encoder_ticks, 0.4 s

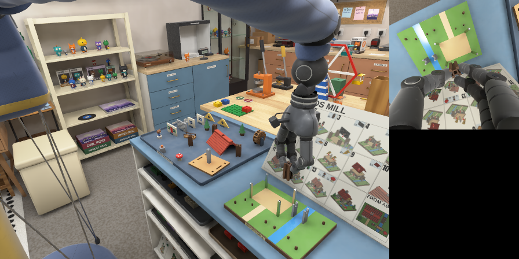R joints 102 89 -117 92 -74 2 39, 543 -814 147, 0 5 -100, 59 81 4, 8, tips 0 -17 176, 15 18 178, -15 11 176. Torso joints 835. Camera -47 -1036 544, 63 64 -43, 69 -72 -7
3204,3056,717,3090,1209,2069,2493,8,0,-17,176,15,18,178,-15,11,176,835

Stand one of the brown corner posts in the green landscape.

3184,3055,715,3061,1231,2073,2474,0,0,-12,174,15,9,175,-15,10,176,835
